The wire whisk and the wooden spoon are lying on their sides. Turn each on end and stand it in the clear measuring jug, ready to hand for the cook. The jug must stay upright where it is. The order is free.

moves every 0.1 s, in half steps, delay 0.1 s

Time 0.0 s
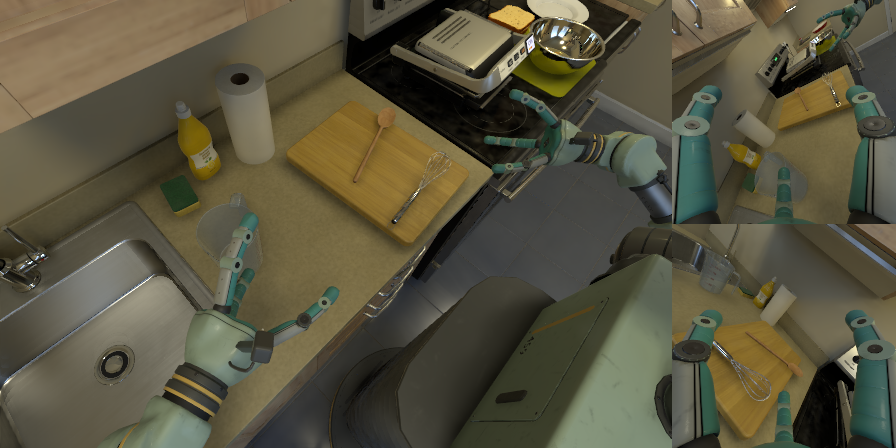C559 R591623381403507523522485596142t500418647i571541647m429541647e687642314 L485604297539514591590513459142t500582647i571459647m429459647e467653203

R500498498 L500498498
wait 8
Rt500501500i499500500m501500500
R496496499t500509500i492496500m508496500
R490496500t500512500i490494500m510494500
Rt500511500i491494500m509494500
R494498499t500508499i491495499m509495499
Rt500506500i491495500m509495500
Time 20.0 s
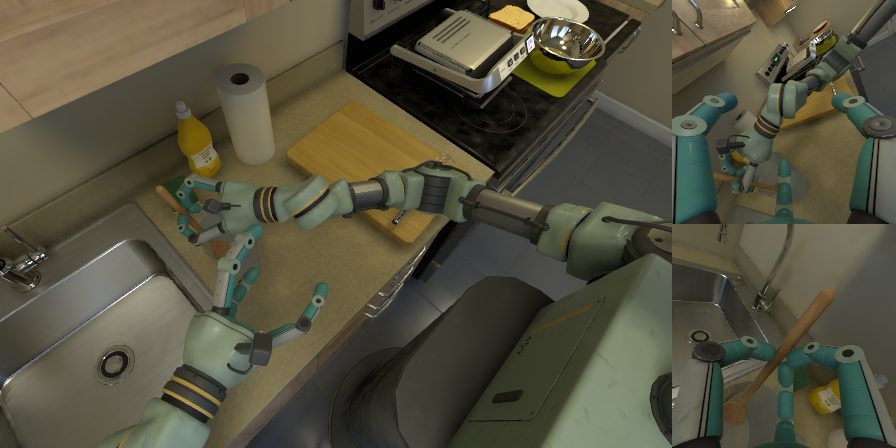C559 R439628333404526506505494600014t500480632i509508630m490508630e558636355 L484604296539514591590513459110t500565647i554469647m446469647e468653203

R559476500t500486504i521510507m480510507 Lt500494500i490505500m510505500
R572476509t500482513i524512516m477512515 Lt500492500i490506500m510506500
R581478525t500487512i518508513m483509513e556498544 Lt500492500i490506500m510506500
R599476545500502500500i510504508e576492559 Lt500491499i490506495m510506495
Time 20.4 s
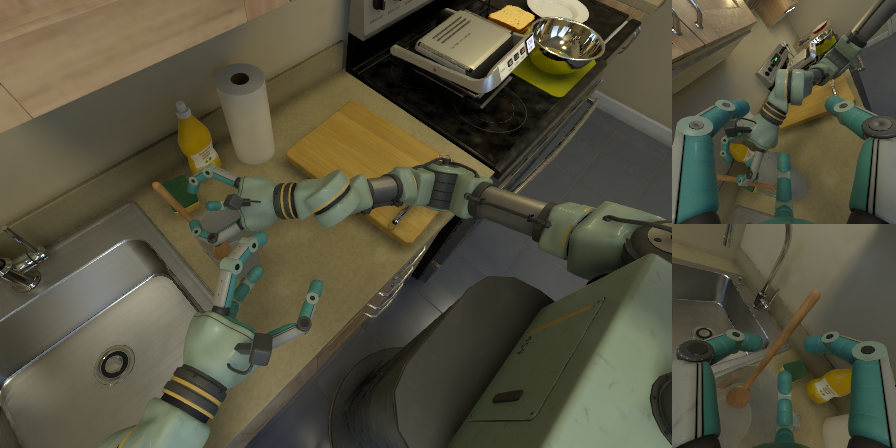C559 R450624334404526507505494600063t500460643i534521643m466521643e564637360 L485604296540514591590513459086t500556647i542476647m458476647e468653203

R618476561500504498500e596484569 L506498501t500492500i490506491m510506491
R637474577499508494500t500499501m499500501e612478572 L511498508t500492500i489507487m511507487
R648474586498512489500e624470571 L521500517500500502500t500488495i490506490m510506490
R652474593496516489500t500499500e633462566 L538504534497502504500t500488492i495503495m505503495
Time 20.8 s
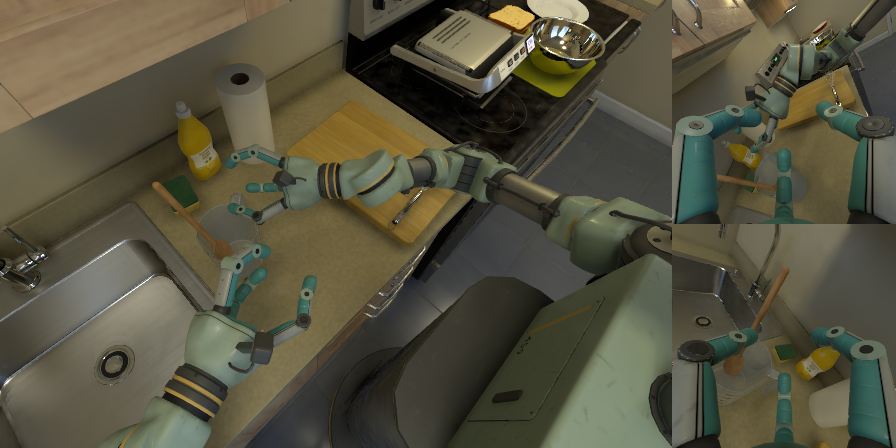C559 R470621346405528510509494599069t500458646i537522646m463522646e581634371 L485604298540514591590513459056t500545646i527484634m473484634e467653204

R654476595496516489500t500499500e643454560 L555512552496502507500t500489489i497501498m503501498
R651478599496516489500e653448552 L573522572491506514500t500488490i497501499m503501499
R651480601496516489500e661442542 L588530590489510522500t500491494i499500499m501500499
R650480603496516489500 L598538600484514527500t500496501i493504497m507504497
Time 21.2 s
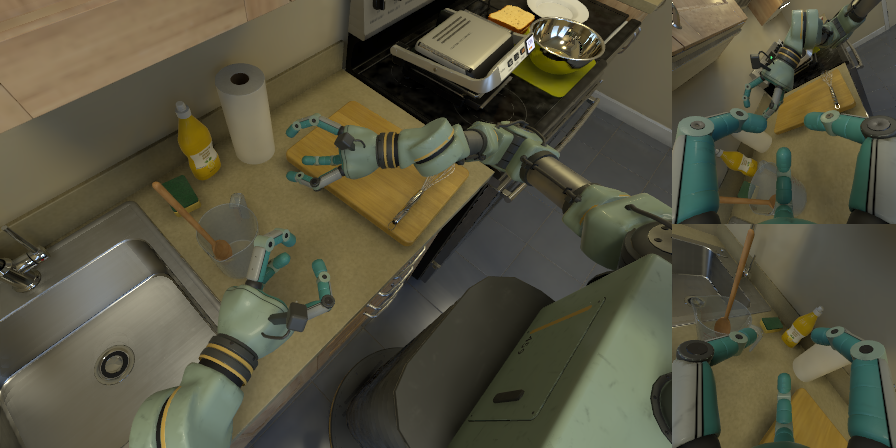C559 R495618362408534518518495598070t500457646i537522646m463522646e606627380 L496608308541520589588517456041t500529633i524486632m476486632e466652215

R651482601498516489500 L603546605483516531500t500507504i499501500m501501500
R651482601498516489500 L605552604483516531500t500501499e497472632
R649482600498514489500 L605558604483516531500t500498497e511476635
R647480600498514489500 L604562601484518529500e522478631
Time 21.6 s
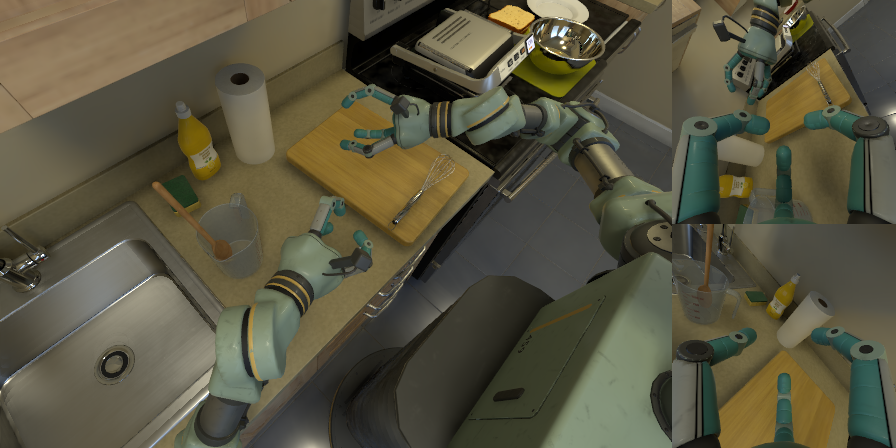C559 R519615379412540526526495596070t500457646i537522646m463522646e635615381 L512617326544535583580527446039t500530634i523487632m477487632e464648236

R647478600498516489500 L602566601484518529500t500497499e529476627
R645480598498516489500 L598570598484520529500e536476622
R644480595498516491500 L596576598484520529500e545476618
R633482587498512491500 L593580595482522529500t500499500e551476611
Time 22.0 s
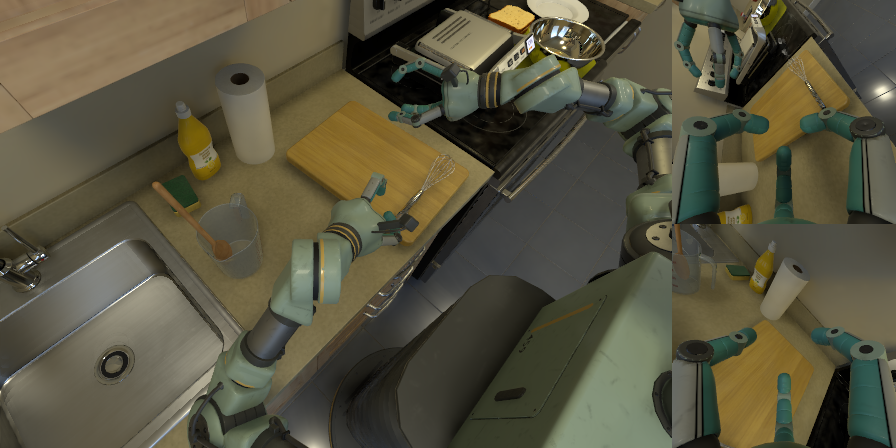C559 R543613397417545533534495594070t500457646i537522646m463522646e661601372 L529629342546550573568533435038t500527633i523487632m477487632e470644256

R619482578499510494500 L591584592482524529500e558476606
R597484565 L586588587482524529500
R577488551500504498500 L581594582484526527500
R556490536 L569594571487522522500e550474574
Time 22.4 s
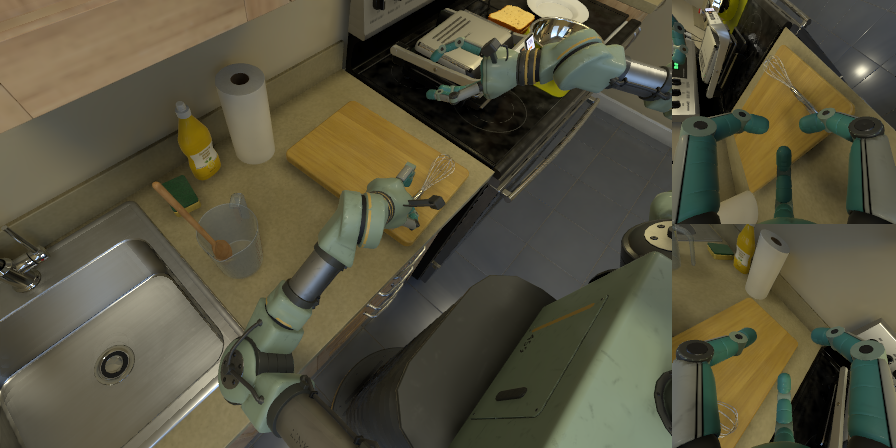C559 R563611410420547536538495592070t500457646i537522646m463522646e674590362 L545646359546566560550536421037t500527633i523487632m477487632e479640273

R540490523 L558592557490516516500e548486555
R522494511 L541584539494510509500
L528572524
L516554511
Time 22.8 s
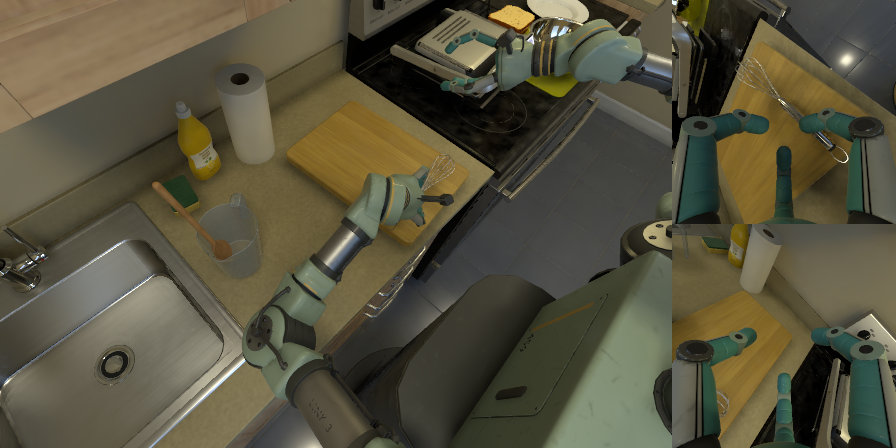C559 R567610412420548536538495592070t500457646i537522646m463522646e677587360 L552659366546571554543535417037t500527633i523487632m477487632e486639280

L507536506e510512500
L502518500
hold
hold
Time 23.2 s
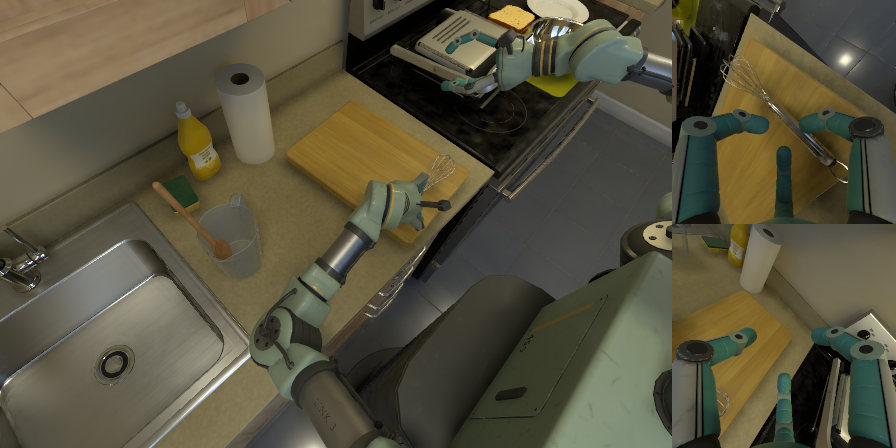C559 R567610412420548536538495592070t500457646i537522646m463522646e677587360 L553664367546571554543535417037t500527633i523487632m477487632e487641279

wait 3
L501496494
R495498493 L499494494
hold
hold
L501496496
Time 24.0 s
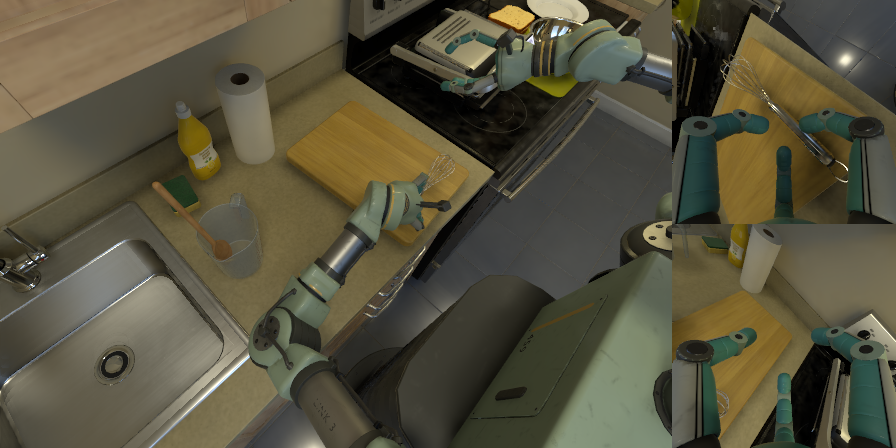C559 R566610412420548536538495592070t500457646i537522646m463522646e677587360 L553664367546571554543535417037t500527633i523487632m477487632e487641279

hold
hold
L499504496
L498514498
L496526497
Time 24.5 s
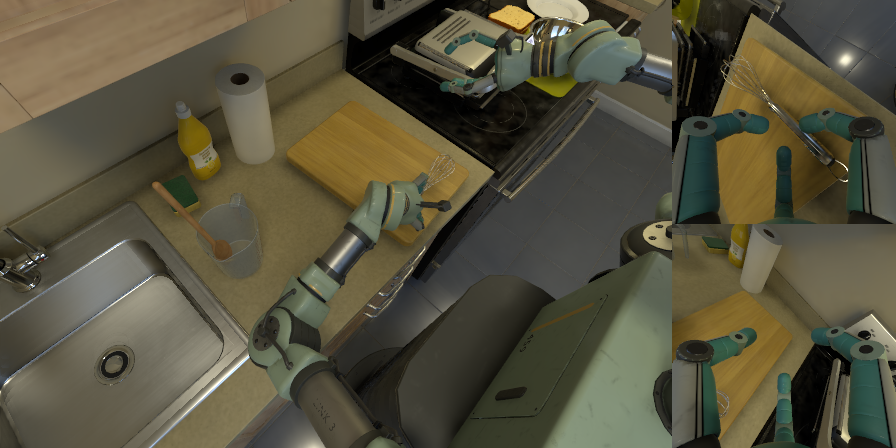C559 R566610412420548536538495592070t500457646i537522646m463522646e677587360 L553664367546571554543535417037t500527633i523487632m477487632e487641279

L498530498
L498528498
L499522496
hold
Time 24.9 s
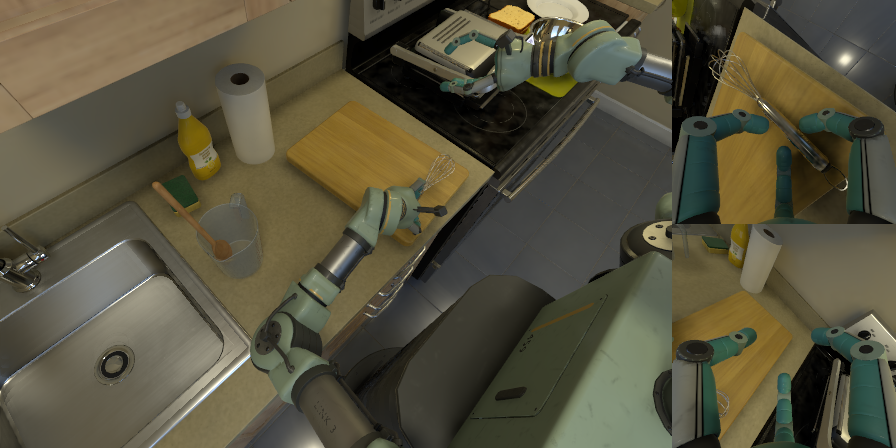C559 R566610412420548536538495592070t500457646i537522646m463522646e677587360 L552670367546571554543535417037t500527633i523487632m477487632e487644277

hold
L500498498
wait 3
L501498496t500495500i496502501m504502501
L501500496
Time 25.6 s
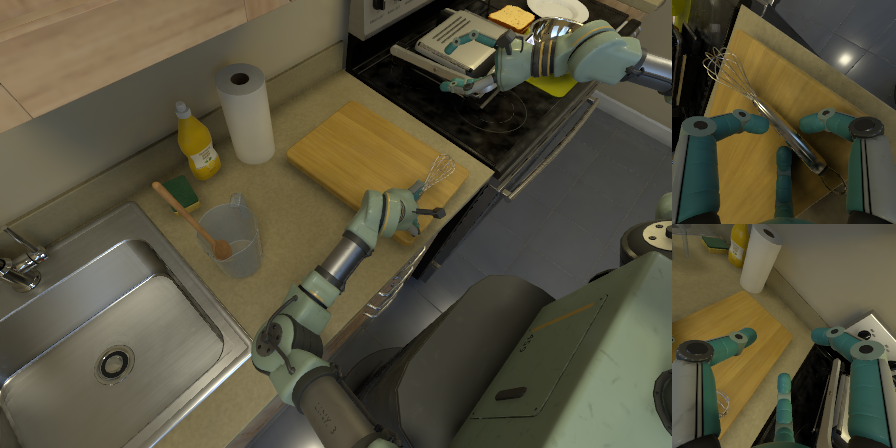C559 R566610412420548536538495592070t500457646i537522646m463522646e677587360 L552670367546571554543535417037t500527633i523487632m477487632e488644277

Lt500496500i496503500m504503500
L498502498t500497500i495503500m505503500
L498502498t500497500i495503500m505503500
Lt500497500i495503500m505503500
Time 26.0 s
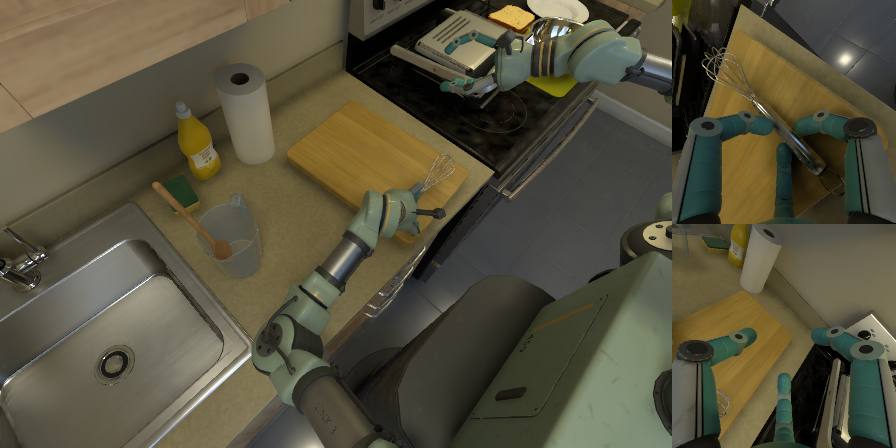C559 R566610412420548536538495592070t500457646i537522646m463522646e677587360 L552671367546571554543535417025t500521633i517490633m483490633e488644277

L501500496t500496500i495503500m505503500
Lt500496500i495503500m505503500
Lt500499498i496502497m504502497
Lt500498497i495503495m505503495
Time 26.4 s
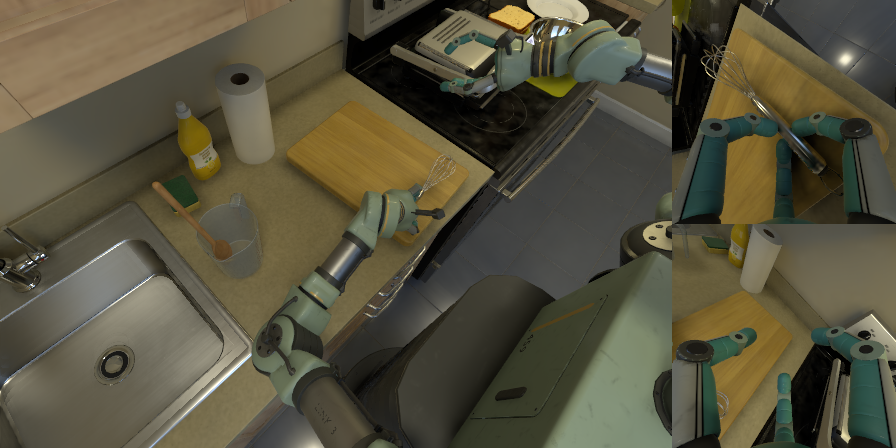C559 R566610412420548536538495592070t500457646i537522646m463522646e677587360 L552671367546570554543536417017t500518634i514492634m487492634e488645277

hold
Li497502498m503503497
Lt500497498m504504497
Lt500496498i497502500
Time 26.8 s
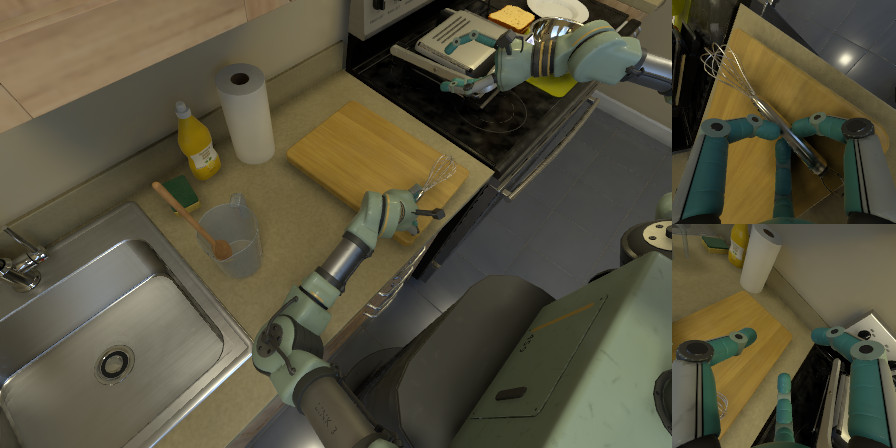C559 R566610412420548536538495592070t500457646i537522646m463522646e677587360 L552671367546570554543536417015t500518632i512493630m488492632e488645277

Lm505505496
Lt500495497i496502499m506506495
hold
Lt500494496i495503498m507507494
Lm508508493
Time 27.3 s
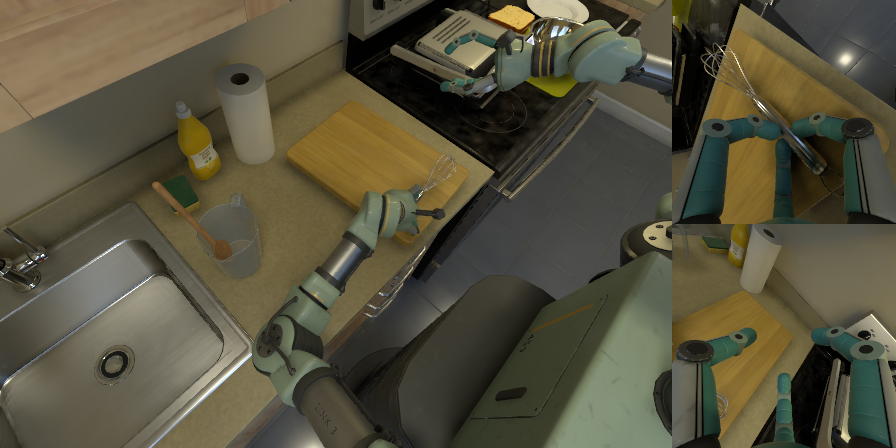C559 R566610412420548536538495592070t500457646i537522646m463522646e677587360 L552671367546570554544536417015t500518632i511494630m488492632e488645277

Lt500493495i494504497
L501494496i493504497m509509492
L501484496
L499460496498500500500t500491494i492505496m511510490
L495432495498498500500i494504497m511509490e488466518
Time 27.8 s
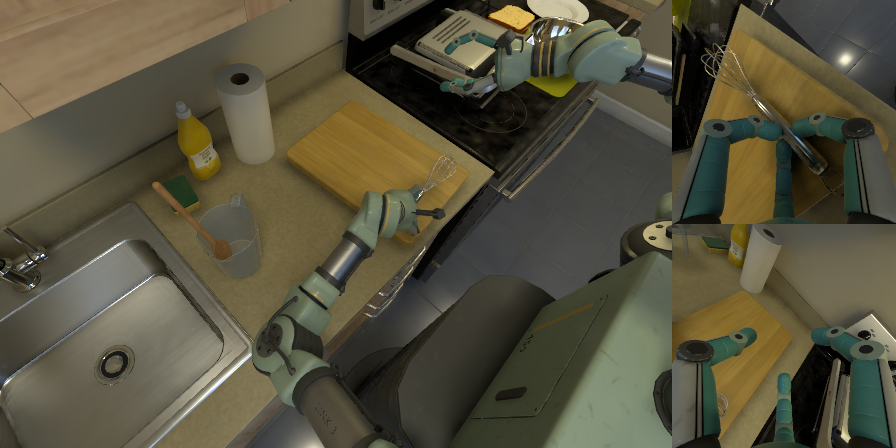C559 R566610412420548536538495592070t500457646i537522646m463522646e676587360 L552670367546571554544535417014t500518632i510494630m487493632e487644277

L484408490493488493500i495503498e482458517
L471396482485474483500i497502499e476460509
L458396477479460471500m511510489e471466500
L453404472475450464500e473476494
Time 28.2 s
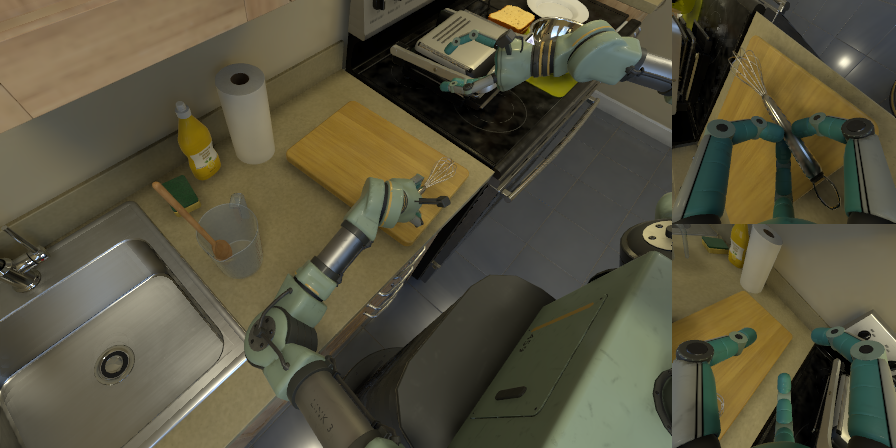C559 R566610412420548536538495592070t500457646i537522646m463522646e677587360 L549657365545571554552529420012t500518632i508496630m488492632e483637279

L451416471471446461500t500490493i496502498m511512488e477486491
R499496496 L449424471470444459500t500489493i494503497m513513487
L445428470470444459500t500487492i493504496m514514485
L443430468472444457500m514515485
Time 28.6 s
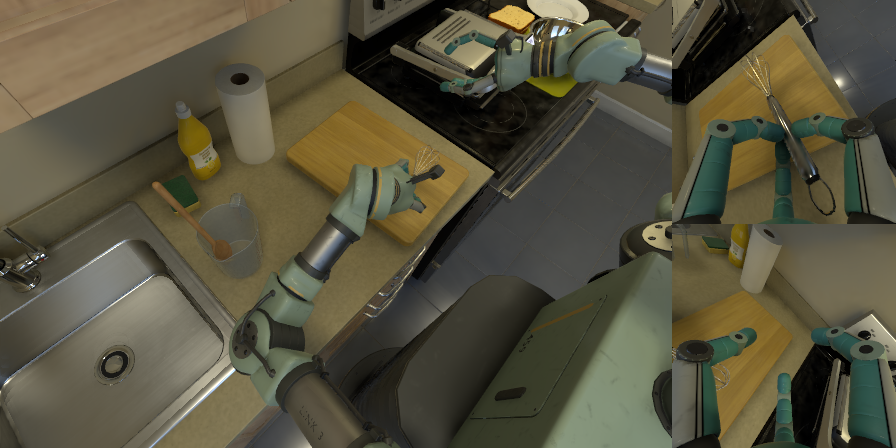C559 R566610412420548536538495592070t500457646i537522646m463522646e677587360 L541643361544570557578502437012t500518632i508496630m488492632e479635277

L438430465472444457500t500487491i493503496
L434432464474446458500
L430432463472446457500e475488481
L427432460472446457500e475488481
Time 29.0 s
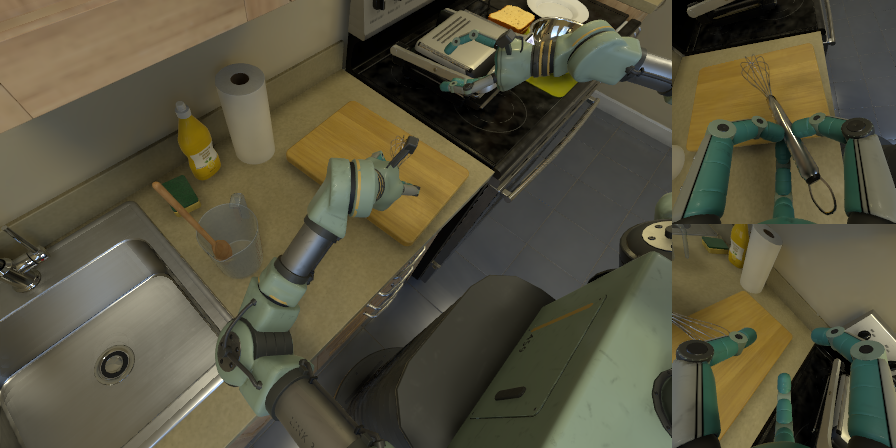C559 R566610412420548536538495592070t500457646i537522646m463522646e677587360 L531632356542569559590474466012t500518632i508496630m488492632e474633273

L425432458472446455500t500487490i494503497m514516484
L423434457474444456500
L421436457474444456500
L419438457474446456500e462472468
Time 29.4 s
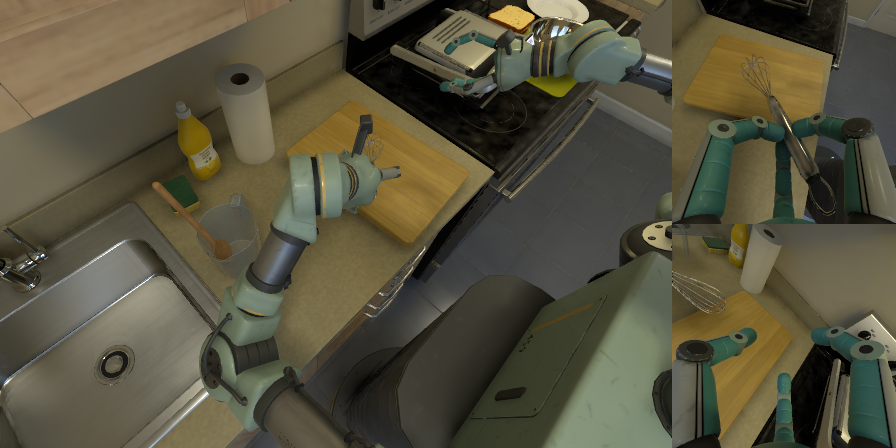C559 R566610412420548536538495592070t500457646i537522646m463522646e677587360 L518621350540568562586448501012t500518632i508496630m488492632e470630269

L417440456475446454500i495502497m514517483e460470465
L415442456475446454500e463472464
L416444454475446454500i496502498e470478469
L416446454477446454500
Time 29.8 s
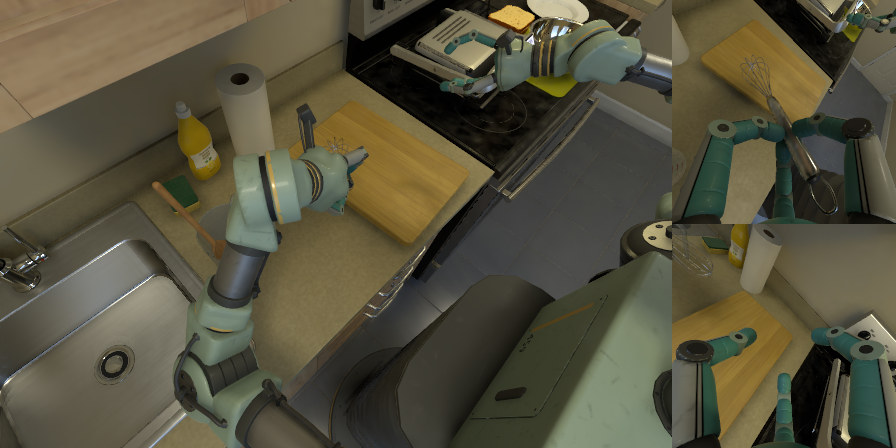C559 R566610412420548536538495592070t500457646i537522646m463522646e677587360 L504612343538567564564431533012t500518632i508496630m488492632e463626263

L416450454477446452500
L415454456477446452500i496501499
L417456456477448452500
L417458456477448452500e471474461
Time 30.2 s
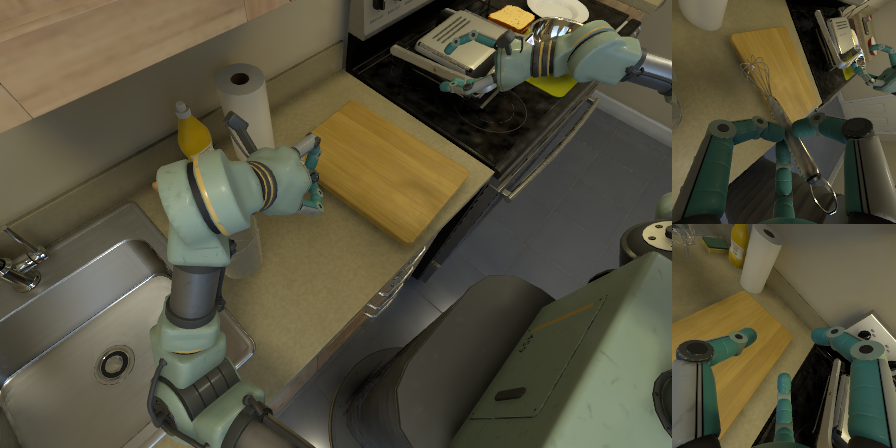C559 R566610412420548536538495592070t500457646i537522646m463522646e677587360 L488603335536565567525424560012t500518632i508496630m488492632e459623258

L418462454477448452500i497500500m513517483e472476459
L416464454478448450500
L416470454479452453500
L414472453482456458500e475480452
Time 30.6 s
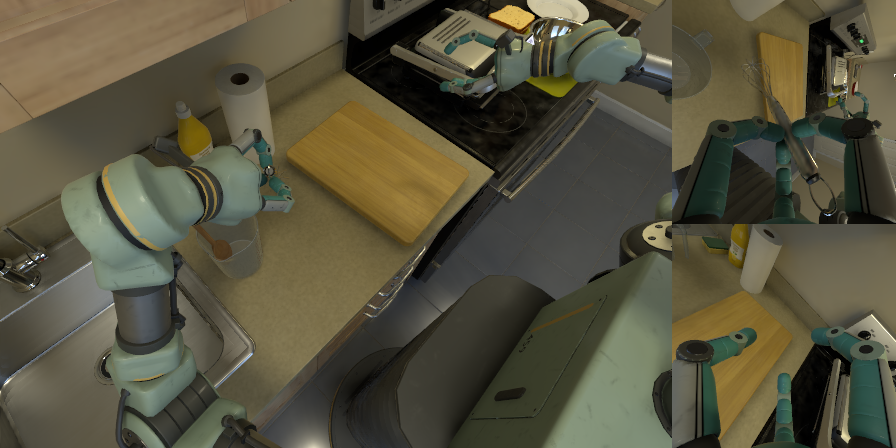C559 R566610412420548536538495592070t500457646i537522646m463522646e677587360 L475597328534564569485431571012t500518632i508495630m488492632e455619251

L418478454487464467500e476478450
L425484458491474476500
L440490465493484484500
L456496475i498501499
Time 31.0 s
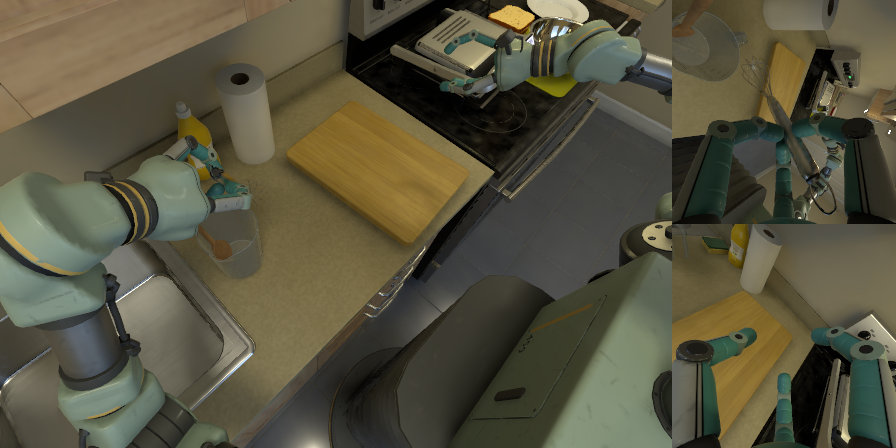C559 R566610412420548536538495592070t500457646i537522646m463522646e677587360 L463595323532563570463440571012t500518632i508495631m488492632e451616243

L471498484498496498500
hold
Lt500486489i499501500m514517483
hold
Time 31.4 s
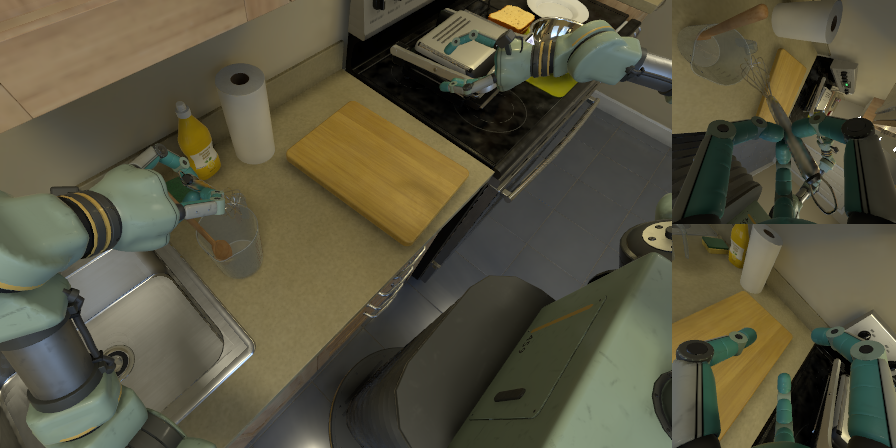C559 R566610412420548536538495592070t500457646i537522646m463522646e677587360 L458595320532563570460442571012t500518632i508495630m488492632e450616241

hold
L500504490498498500500
L499516484496498499500
L499540484490496498500
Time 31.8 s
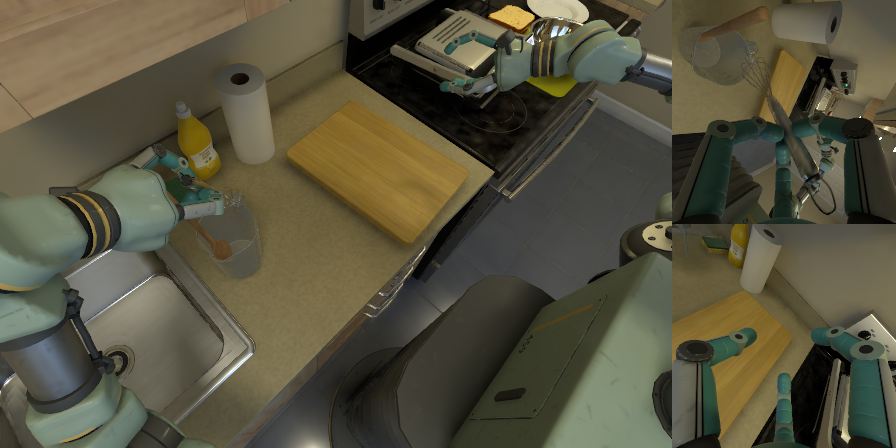C559 R566610412420548536538495592070t500457646i537522646m463522646e677587360 L458595320532564570459442571012t500518632i508495631m488492632e450616240

L500564490486494497500i500501501
L502588500486492499500
L503604507488494500500e519562490
L501612504492496500500e525576487
